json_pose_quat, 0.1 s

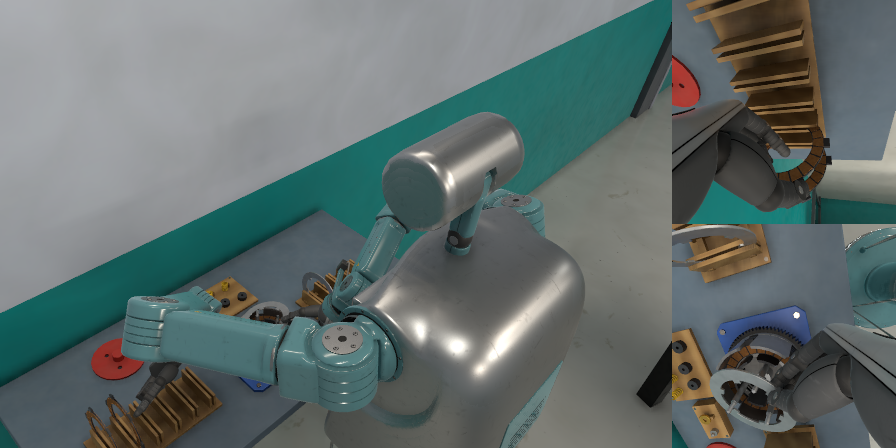R 385 6 128, 82 49 -31, -25 -20 -95, 0, tips 15 40 123, 20 51 125, 4 52 124. L 414 368 123, -37 91 -21, -50 0 87, 20, tips 15 -23 124, 15 -72 125, 6 -44 74. Base. Camera -261 653 1142, 50 -61 -62, -72 -69 9
{"right": {"position": [0.385, 0.006, 0.128], "rotation": [0.504, -0.713, 0.385, -0.300], "gripper": 0.000, "thumb": [0.015, 0.040, 0.123], "index": [0.020, 0.051, 0.125], "middle": [0.004, 0.052, 0.124]}, "left": {"position": [0.414, 0.368, 0.123], "rotation": [0.031, -0.328, 0.705, 0.627], "gripper": 0.020, "thumb": [0.015, -0.023, 0.124], "index": [0.015, -0.072, 0.125], "middle": [0.006, -0.044, 0.074]}, "base": [0.000, 0.000, 0.000]}

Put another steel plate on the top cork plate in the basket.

{"right": {"position": [0.387, 0.007, 0.121], "rotation": [0.501, -0.715, 0.403, -0.275], "thumb": [0.017, 0.069, 0.108], "index": [0.019, 0.029, 0.112], "middle": [0.005, 0.042, 0.119]}, "left": {"position": [0.414, 0.385, 0.123], "rotation": [0.033, -0.325, 0.707, 0.627], "thumb": [0.016, -0.023, 0.124]}}
